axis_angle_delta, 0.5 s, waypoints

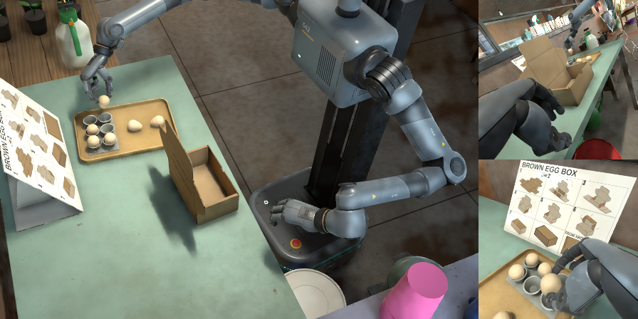R 694 -373 899, -5 48 -88, 100 6 -2, 17, tips 16 23 123, 26 69 125, 6 44 67, -13 41 60. L 408 315 891, 6 -38 -92, -62 71 -33, 31, tips 17 -23 124, 26 -71 125, 6 -70 124, -15 -71 121. Base. Camera 962 914 2080, -35 -54 -76, -87 49 4

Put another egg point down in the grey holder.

right position: 0.4 0.0 -0.8; rotation: 0.43 0.58 -0.69 3.5; gripper: 0.2; thumb: 0.2 0.4 0.0; index: 0.0 -0.4 -0.1; middle: 0.0 0.0 0.0; ring: 0.0 0.0 0.0
left position: 0.0 0.0 0.0; gripper: 3.1; thumb: 0.0 -0.1 -0.1; index: 0.0 0.0 0.0; ring: 0.0 0.0 0.0
base: 0.0 0.0 0.0
